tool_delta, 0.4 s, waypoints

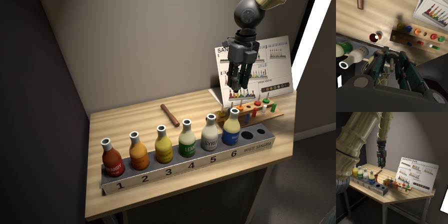R 229 371 629, 0 100 0, 96 0 29, 28. Camera 623, -4 61 79, 100 6 0

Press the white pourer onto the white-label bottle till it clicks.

R450416487501500497473
